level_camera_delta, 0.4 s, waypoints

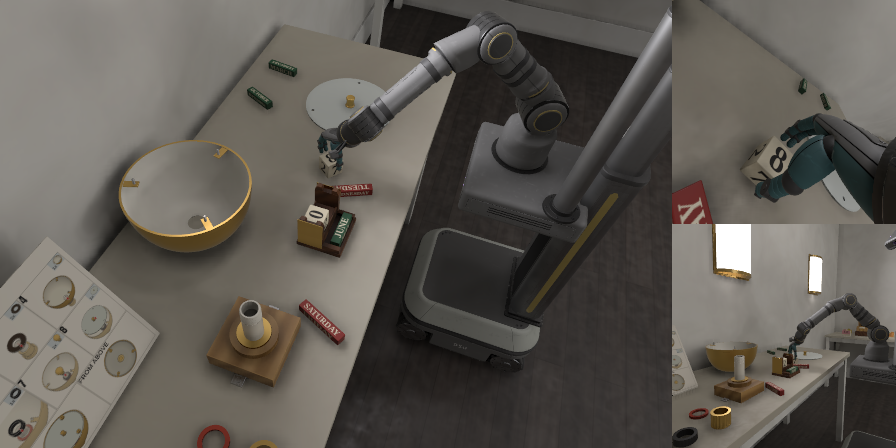R 32 931 935, -1 100 0, -56 0 83, 62, tips 13 1 105, 18 76 105, 3 76 105. Base. Camera 1759, 4 79 61, 100 -5 0

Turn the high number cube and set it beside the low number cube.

R500507501500501499490t500505500i500495500m500495500 B500500500
